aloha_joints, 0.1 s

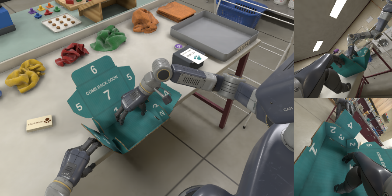R joints 26 68 -66 84 72 -72 -25, 543 -18 817, 14 -3 -99, 32 95 1, 82, tips 13 -1 124, 23 95 125, 7 96 126, -10 41 65, -21 40 58. L joints 67 36 -50 86 114 -81 -70, 481 204 855, 31 -72 -62, -24 57 -78, 60, tips 15 -10 124, 24 -86 125, 6 -84 126, -10 -40 66, -22 -39 60. Torso joints 410. Base. Camera 37 407 1555, 51 -51 -69, -71 -71 0
[1.172, 0.633, -0.876, 1.508, 1.989, -1.414, -1.227, 0.63, 0.015, -0.010, 0.124, 0.024, -0.086, 0.125, 0.006, -0.084, 0.126, -0.010, -0.040, 0.066, -0.022, -0.039, 0.060, 0.451, 1.195, -1.149, 1.464, 1.261, -1.255, -0.440, 0.85, 0.013, -0.001, 0.124, 0.023, 0.095, 0.125, 0.007, 0.096, 0.126, -0.010, 0.041, 0.065, -0.021, 0.040, 0.058, 0.410, 0.000, 0.000, 0.000]

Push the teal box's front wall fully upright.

[1.205, 0.595, -0.875, 1.478, 1.967, -1.442, -1.270, 0.66, 0.015, -0.007, 0.124, 0.024, -0.087, 0.125, 0.006, -0.087, 0.126, -0.010, -0.040, 0.065, -0.021, -0.039, 0.060, 0.453, 1.182, -1.160, 1.458, 1.254, -1.251, -0.448, 0.85, 0.015, -0.001, 0.124, 0.024, 0.095, 0.125, 0.007, 0.095, 0.125, -0.010, 0.041, 0.065, -0.021, 0.040, 0.058, 0.409, 0.000, 0.000, 0.000]
